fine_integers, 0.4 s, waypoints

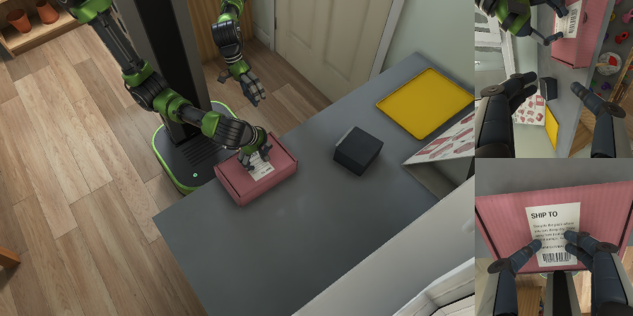R 542 -6 806, 3 0 -100, -1 -100 0, 35, tips 0 -28 146, 12 24 147, -12 25 147. L 392 108 892, 89 -3 -46, -46 1 -89, 52, tips 0 35 145, 12 -34 147, -12 -34 147. Base. Camera 1065 -318 1845, -47 22 -86, 55 83 -9
54157,-589,80598,-31400,82,-395,3503,0,-2793,14575,1152,2368,14659,-1151,2472,14675,39221,10758,89245,-15344,15802,-9607,5230,0,3528,14549,1151,-3432,14655,-1151,-3391,14689,0,0,0

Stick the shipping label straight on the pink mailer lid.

50370,-715,80396,-31447,61,-237,3210,0,-2554,14536,1152,2483,14628,-1152,2491,14644,39305,11379,89450,-15326,15763,-9570,5243,0,3536,14544,1152,-3463,14647,-1151,-3402,14682,1,-17,-1
